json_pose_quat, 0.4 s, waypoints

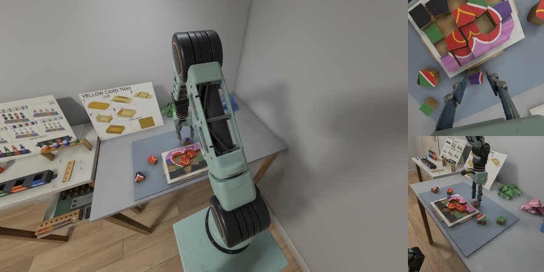R 537 -18 66, 0 0 -100, 29 96 0, 59. Base. Camera -9 103 705, 60 -27 -75, -41 -91 0
{"arm": {"position": [0.537, -0.018, 0.066], "rotation": [0.002, -0.144, -0.990, 0.001], "gripper": 0.059}, "base": [0.000, 0.000, 0.000]}

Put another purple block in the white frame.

{"arm": {"position": [0.538, -0.018, 0.051]}}
